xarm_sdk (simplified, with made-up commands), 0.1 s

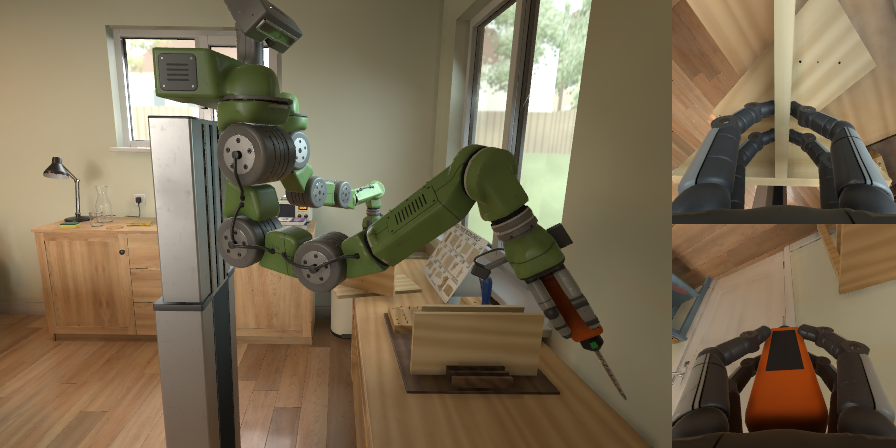R 582 -421 1115, 54 -19 -82, 34 94 0, 28, tips 18 -21 144, 18 23 145, -18 27 146, -18 -24 145. L 398 701 914, 3 6 -100, 85 -53 -1, 7, tips 18 10 146, 18 -14 146, -18 -14 145, -18 10 144. Base. Camera 229 -948 1362, 0 98 -20, 100 0 1
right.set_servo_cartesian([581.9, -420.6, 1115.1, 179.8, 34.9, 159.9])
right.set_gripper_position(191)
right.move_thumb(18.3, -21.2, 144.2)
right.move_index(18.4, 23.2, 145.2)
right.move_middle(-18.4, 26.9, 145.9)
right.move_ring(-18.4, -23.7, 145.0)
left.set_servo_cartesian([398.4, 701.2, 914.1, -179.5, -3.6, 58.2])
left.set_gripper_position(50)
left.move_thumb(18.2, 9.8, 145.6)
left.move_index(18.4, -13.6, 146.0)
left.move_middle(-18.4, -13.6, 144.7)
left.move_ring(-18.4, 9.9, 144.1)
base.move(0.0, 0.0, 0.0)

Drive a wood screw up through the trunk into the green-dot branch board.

right.set_servo_cartesian([582.5, -418.9, 1115.9, 179.9, 34.9, 159.9])
right.set_gripper_position(92)
right.move_thumb(17.7, 13.6, 125.2)
right.move_index(23.4, -25.8, 113.2)
right.move_middle(-13.4, -25.1, 114.9)
right.move_ring(-13.4, 25.3, 114.0)
left.set_servo_cartesian([397.0, 702.4, 913.1, -179.9, -3.8, 57.8])
left.set_gripper_position(0)
left.move_thumb(18.3, -25.8, 121.0)
left.move_index(18.4, 35.7, 107.0)
left.move_middle(-18.4, 33.8, 109.1)
left.move_ring(-18.4, -35.8, 108.0)
base.move(0.0, 0.2, 0.0)
